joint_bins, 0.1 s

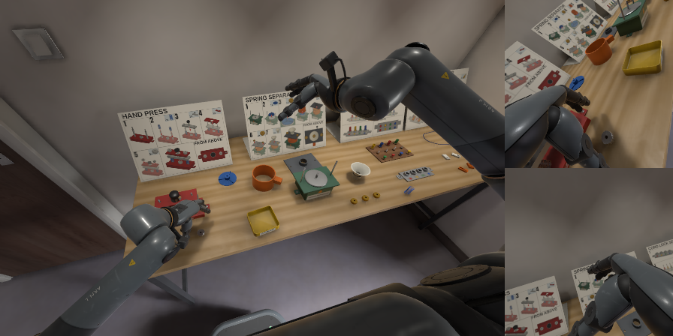R joints 10 78 13 123 -116 57 -94, 552 -224 417, 47 60 -64, 84 -53 12, 96, tips 17 -13 122, 29 106 123, 6 107 125, -18 107 121. L joints 5 43 -41 129 22 -64 23, 450 93 75, 0 -1 -100, -82 57 -1, 96, tips 16 12 122, 29 -106 123, 6 -106 124, -13 -40 66. Torso joints 702. Base. Head -14 47. Camera 127 -20 656, 66 -17 -73, -25 -97 0

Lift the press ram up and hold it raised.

128 128 128 128 128 128 128 255 128 128 128 128 128 128 128 128 128 128 128 128 129 128 131 134 127 119 134 234 128 124 128 127 132 128 128 132 128 128 128 128 128 128 128 128 128 128
